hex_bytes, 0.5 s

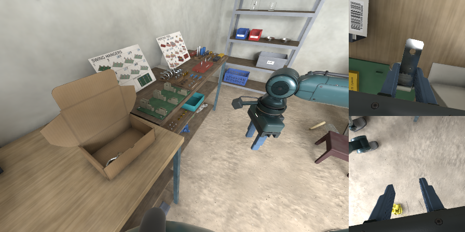R 261 368 322, -1 100 0, 6 0 100, 44. L -631 380 131, 0 100 -1, 85 0 -53, 26. Base. Camera 538, 0 63 77, 100 0 0

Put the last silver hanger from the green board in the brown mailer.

800800800800800800995D08B4E70380D7F6840D67800800800
